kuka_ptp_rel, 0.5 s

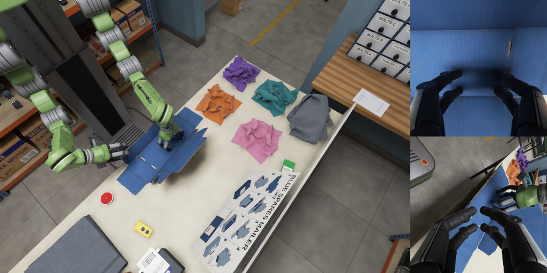R joints 18 -10 41 87 109 -146 8, 479 -140 904, 18 70 -69, 51 54 68, 5, tips 18 -11 147, 18 10 146, -18 10 147, -18 -10 147. L joints -17 15 45 42 45 -126 -29, 572 46 817, 1 0 -100, 0 100 0, 60, tips 18 38 146, 18 -38 146, -18 -38 146, -18 38 146. Torso joints 672. Base. Camera 1013 -211 1806, -30 34 -89, 78 63 -2

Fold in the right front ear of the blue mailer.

R: PTP_REL {A1 3.46, A2 -3.20, A3 20.45, A4 -27.88, A5 15.75, A6 -17.72, A7 -22.18}
R: GRIP(5.6)
L: PTP_REL {A1 -0.01, A2 -0.07, A3 0.07, A4 0.04, A5 0.03, A6 -0.05, A7 0.04}
L: GRIP(61.6)
L: SET_middle({middle_x 0.0, middle_y 0.2, middle_z 1.2})
